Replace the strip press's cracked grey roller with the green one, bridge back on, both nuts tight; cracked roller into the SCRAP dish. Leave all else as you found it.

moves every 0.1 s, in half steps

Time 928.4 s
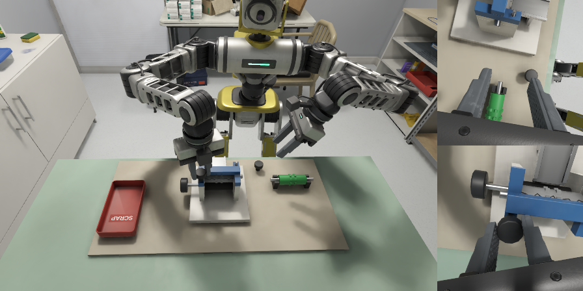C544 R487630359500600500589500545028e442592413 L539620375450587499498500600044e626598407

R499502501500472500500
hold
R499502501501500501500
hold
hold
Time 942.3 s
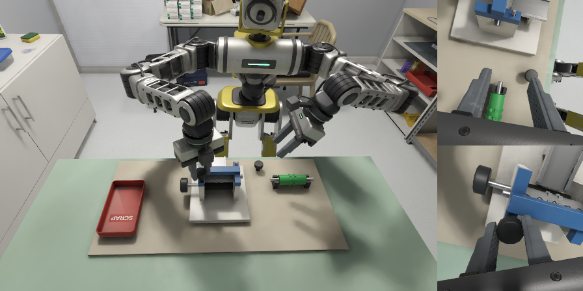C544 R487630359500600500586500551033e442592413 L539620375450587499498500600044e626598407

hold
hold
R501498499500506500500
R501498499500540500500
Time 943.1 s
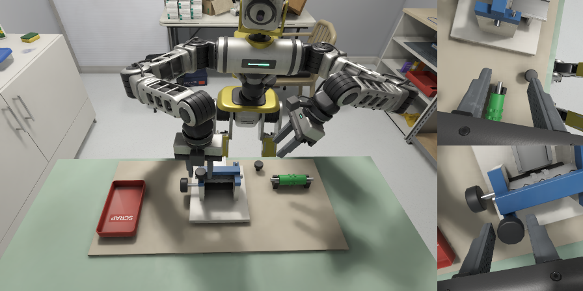C544 R487630359499600500599501485038e442592412 L539620375450587499498500600044e626598407

R501500501500606500500
R500500500499606499500e497492503
R500500500499606499500
R500500500500606500500
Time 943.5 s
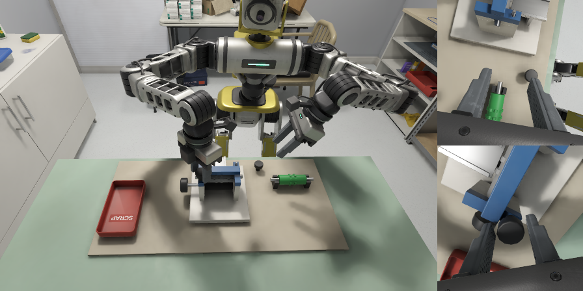C544 R487630359500600500560500420038e442591413 L539621375450587499498500600044e626598407

R500500500500606500500
R500500500500604500500
R500500500500604500500
R500500500500606500500
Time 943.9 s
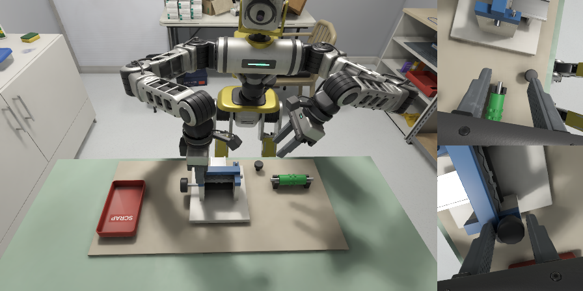C544 R487630359500600500488500401038e442591413 L539620375450587499498500600044e626598407

R500500500500606500500
R500500500500606500500
R500500500500606500500
R500500500499606501500
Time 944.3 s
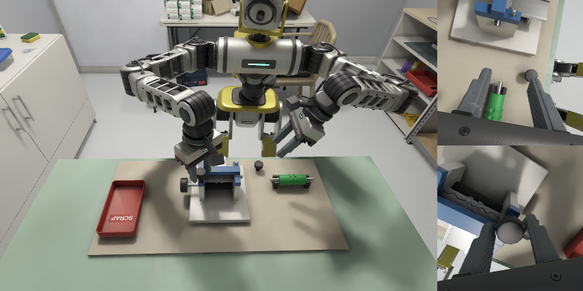C544 R487630359500600500428500431038e442590413 L539620375450587499498500600044e626598407

R500500500499606501500
R500500500500606500500e500492500
R500500500500606500500
R500500500500606500500
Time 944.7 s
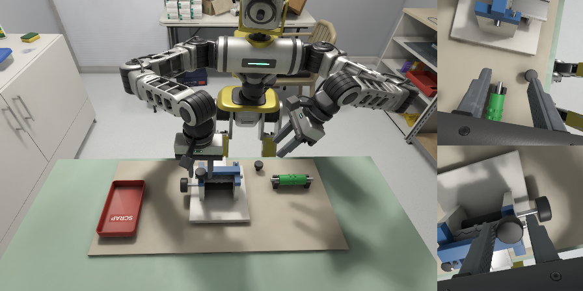C544 R487630359500600500401500511038e442589413 L539620375450587499498500600044e627598407

R500500500500606500500
R500500500500606500500
R500500500500600500500
R500500500500566500500
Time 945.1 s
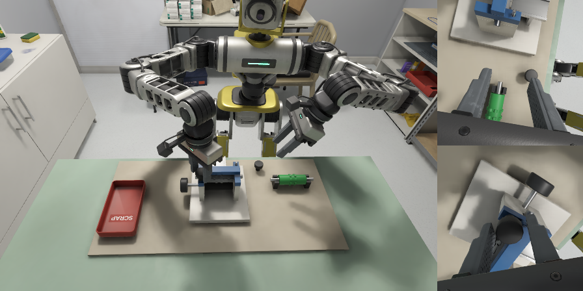C544 R487630359500600500429500571038e442589413 L539620375450587499498500600044e627598407

R500500500500526500500
hold
R500500500500500500500
R500500500500500500462
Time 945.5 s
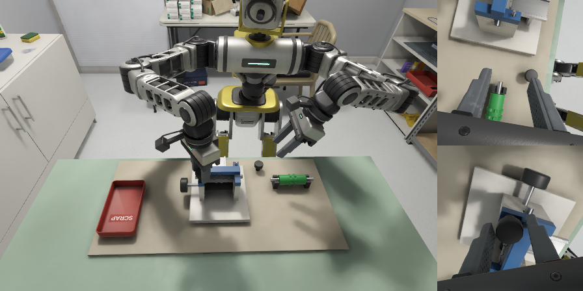C544 R487630359500600500445500584038e442589413 L539620375450587499498500600044e627598407

hold
R499500501
hold
R499500501500496500500
R499500501500462500500
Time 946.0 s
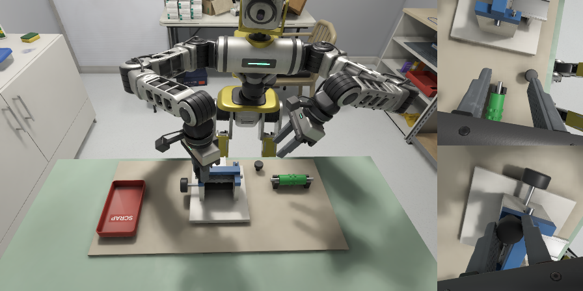C544 R487630359500600500444500583028e442589413 L539620375450587499498500600044e627598407

R499500501500420500500
R499500501500398500500
R499500501500394500500
R499500501500394500500
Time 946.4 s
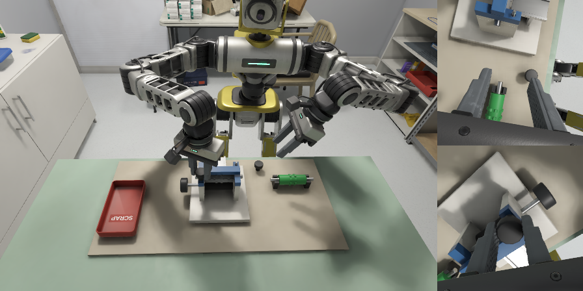C544 R487630359500600500405500532028e442589413 L539620375450587499498500600044e627598407

R499500501500394500500e501498499
R500500500500394500500
R500500500500394500500
R500500500500394500500
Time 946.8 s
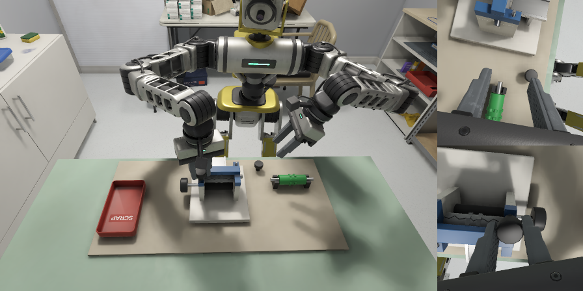C544 R487630359500600500410500457028e442590413 L539620375450587499498500600044e626598407

R500500500500394500500
R500500500500394500500
R500500500500394500500
R500500500500396500500
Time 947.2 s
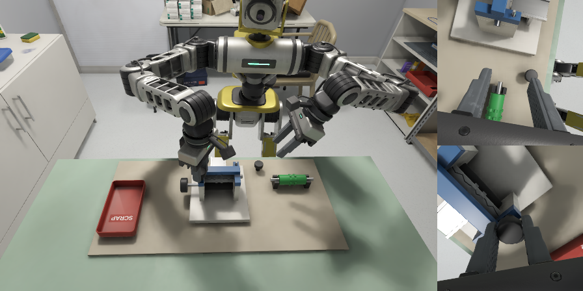C544 R487630359500600500465500406028e442591413 L539620375450587499498500600044e626598407

R501500501500396500500
R501500501500394500500
R501500501501394501500
R500500503501394501500
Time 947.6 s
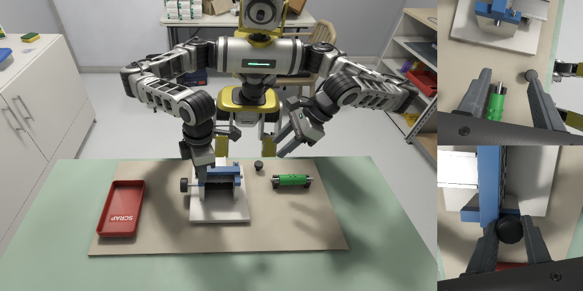C544 R487630359500600500540500408028e442591413 L539620375450587499498500600044e626598407

R500500503500394500500
R500500503503394500500
R500500503503396500500
R500500503501396501500
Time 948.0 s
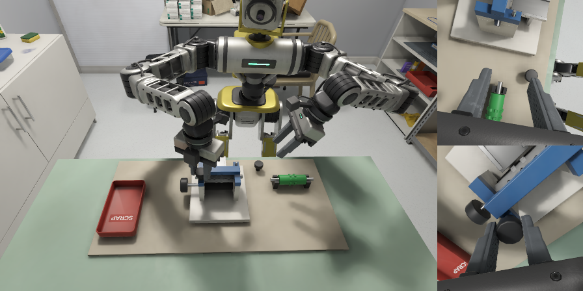C544 R487630359500600500593500462028e442592413 L539620375450587500498500600044e626598407

R500500503501398501500
R500500503501418501500
R500498503501444501500
R500496503501458501500
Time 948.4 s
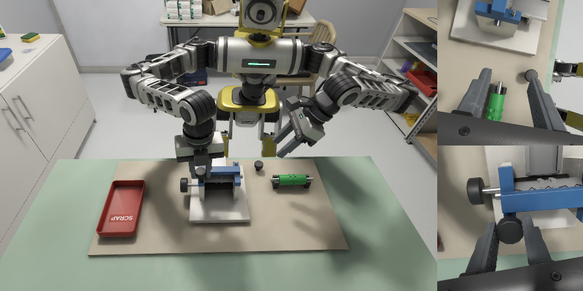C544 R487630359500600500598500521028e442592412 L539620375450587499498500600044e626598407

R499494501501462499500
R499492501501464499500
R499494501500466500500
R499496501501476501500
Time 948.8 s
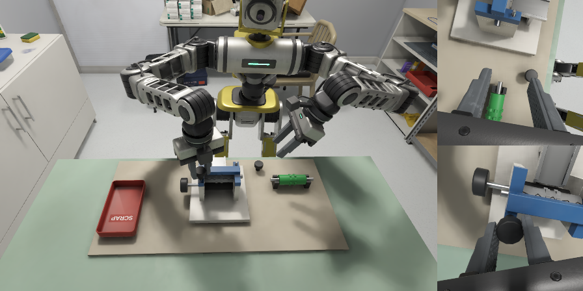C544 R487629359500600500589500546028e442592412 L539620375450587500498500600044e626598407

hold
hold
R499492501
R497486503
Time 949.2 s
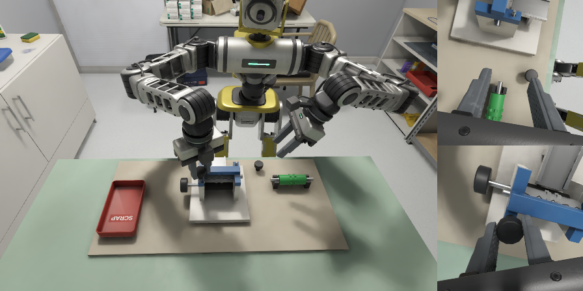C544 R487629359500600500586500551028e443592412 L539620375450587499498500600044e627598407

R488478511499502501500e488480511
R476474519
R454478533500506500500e454478533
R435488548501508499500e437486546
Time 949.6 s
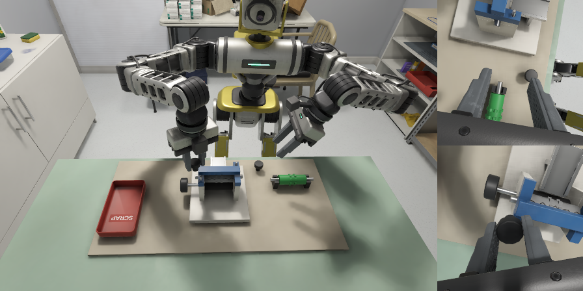C544 R482624363499600500587501549028e437588416 L539620375450587500498499600044e626598407

R423510555501506499500
R422536557500506500500 L497502500
R431562552500506500500 L489502497
R441580545501506501500 L474500492
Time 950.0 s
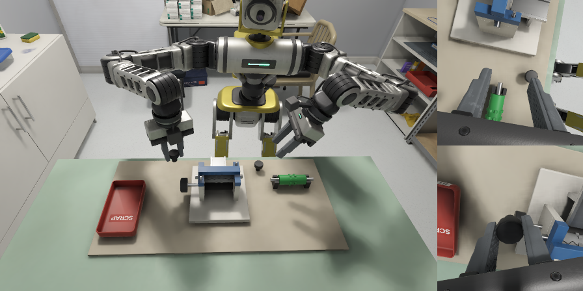C544 R466630375500600499590500545028e422592430 L538621375450587499498500600044e626598406

R453592534 L448500485
R463592525500502500500 L426502478
R477582516500502500500 L406504474
R487568509 L398506471
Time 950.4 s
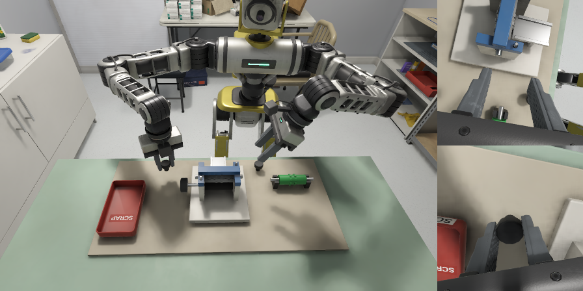C544 R459649381499600500590500543028e415600438 L524621371450587500498499600044e612597401

R496552504 L408510473
R499536501 L425514476
R500518500 L448510485
R500508500 L471508491
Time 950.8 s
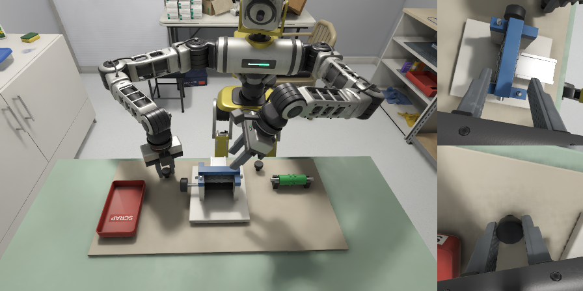C544 R458658381499600500591501542028e415602439 L507623366450587500498499600044e596596398

L488504495
hold
hold
hold
R500502500500500500524
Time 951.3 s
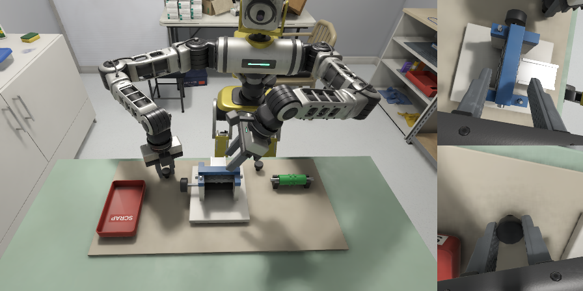C544 R458658381499600500591501542028e415602439 L506624366450587499498500600044e595596397

hold
hold
hold
R501496499 L499504501
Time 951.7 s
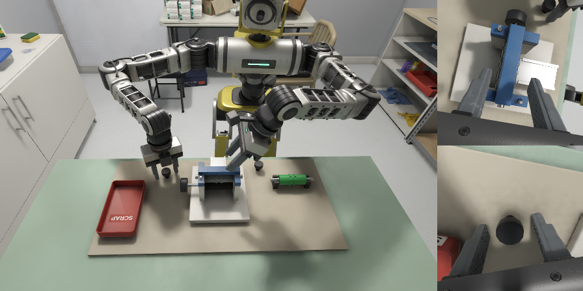C544 R458658381499600500591501542052e415603439 L506624365450587499498500600044e595596397

R501486499 L496510501
R500470500 L490518501
R500454500e500478500 L483528499e493506501
R500444500 L480534499e485510498
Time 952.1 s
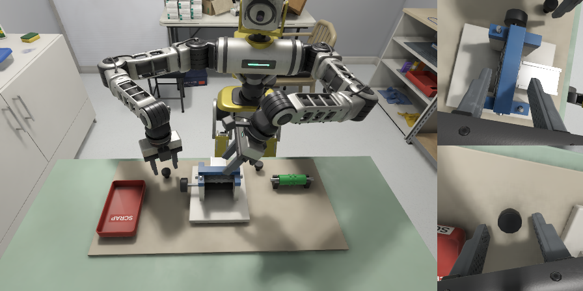C544 R458651381499600500591501542052e415600439 L503629366450587499498500600044e594597397

R500440500 L482536498e485520498
R500448500 L485532498e487518498
R500464500 L489524499
R500478500 L493512501
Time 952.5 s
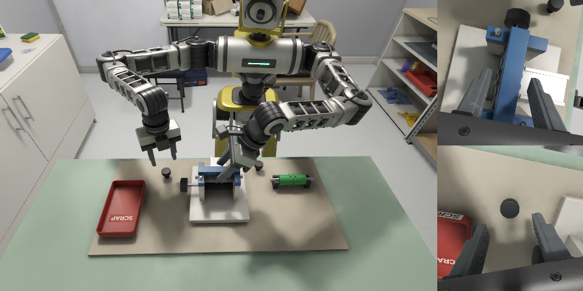C544 R458641381499600500591501542052e415596439 L500634365450587500498499600044e591601397

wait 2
L500500500
hold
L500500500500500500460
L500500500500500500460
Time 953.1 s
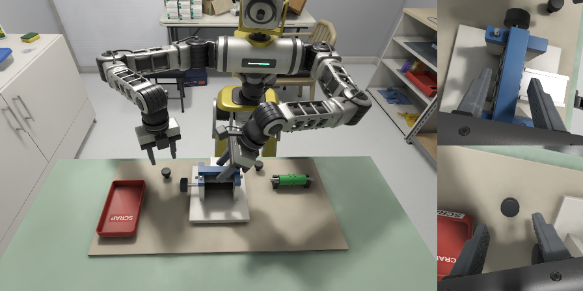C544 R458640381499600500591501542052e415595439 L500635366450587499498500600044e591601397

L500500500500500500467
hold
L500498500
L500494500
L500484500
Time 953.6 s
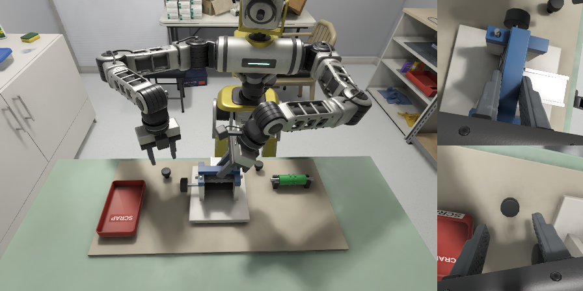C544 R458640381499600500591501542052e415595439 L500634366450587500498499600021e591601397

L500474500
L500466500
L499458499
R504498499500504497500 L506458495499496499500
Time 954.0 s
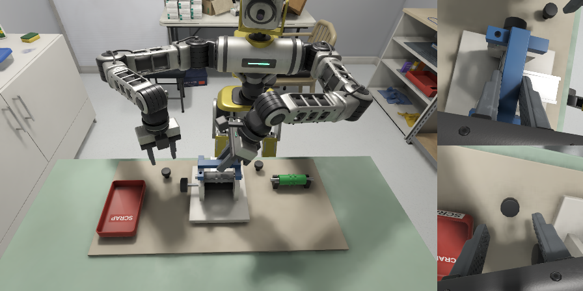C544 R458640381499600500591500542052e415595439 L500627365450587499498500600021e590597397

R509494498499512496500 L518462490500490497500
R516486494499526493500 L537470478503480494500
R527476489501544489500 L557478465505466490500
R539466484502562485500 L576486450505454490500
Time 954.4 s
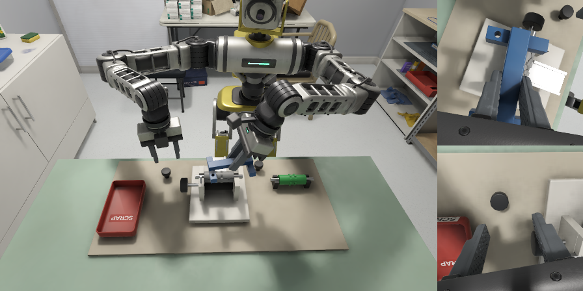C544 R462637379506600499598494519052e416595437 L509621359456589492479498598021e593592398

R549456480504578480500 L592492441503446489500
R554456479507586478500 L601496436502440490500
R556462476510588475500 L603496435500436492500
R556472476514590474500 L604496436499436496500
